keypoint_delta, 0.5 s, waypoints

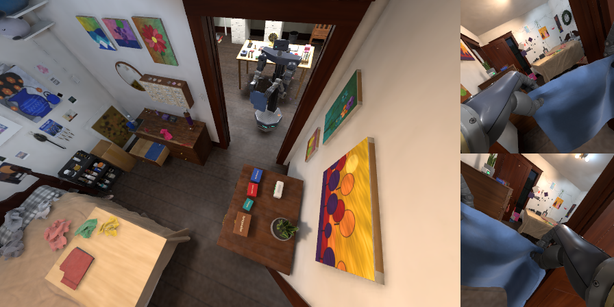R 193 1444 1720, -14 83 -54, -50 -53 -69, 1, tips 20 43 123, 17 61 126, 4 58 124, -12 53 121, -28 54 109. L 347 1444 1609, -47 83 -30, 50 53 69, 2, tips 19 -43 122, 24 -61 126, 5 -58 126, -13 -53 122, -27 -54 109. Base. Camera 1782, -7 88 47, 100 8 0

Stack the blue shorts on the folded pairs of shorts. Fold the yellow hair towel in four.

R501499500497498498502503504t500529484i503476490m500493497r500500500l500500500 L501499500498498497502503503t501471484i496522491m500511495r500502499 B593458622
